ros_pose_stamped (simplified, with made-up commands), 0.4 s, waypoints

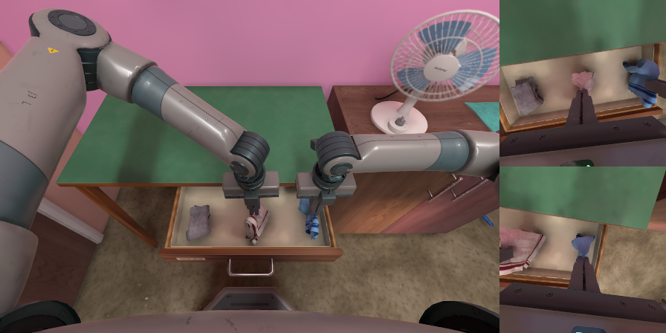R 402 -187 107, -1 -6 -100, 0 -100 6, 3. L 402 -14 107, 0 -6 -100, 0 -100 6, 3. Base. Head 0 54. Camera 128 -3 710, 58 0 -82, 0 -100 0
right_pose: {position: {x: 0.4016, y: -0.1870, z: 0.1069}, orientation: {x: 1.000, y: -0.001, z: -0.003, w: 0.030}}
right_gripper: {position: 0.0026}
left_pose: {position: {x: 0.4020, y: -0.0143, z: 0.1075}, orientation: {x: 0.999, y: 0.001, z: -0.001, w: 0.032}}
left_gripper: {position: 0.0027}
base: {forward: 0.0000, left: 0.0000, turn_left: 0.000}
head: {pan: 0.001, tilt: 0.949}

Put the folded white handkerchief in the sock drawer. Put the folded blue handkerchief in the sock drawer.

right_pose: {position: {x: 0.4014, y: -0.1319, z: 0.0631}, orientation: {x: 0.994, y: 0.001, z: -0.003, w: 0.106}}
left_pose: {position: {x: 0.4012, y: 0.0408, z: 0.0628}, orientation: {x: 0.994, y: 0.001, z: -0.002, w: 0.106}}
left_gripper: {position: 0.0049}
base: {forward: 0.0000, left: 0.0000, turn_left: -0.001}
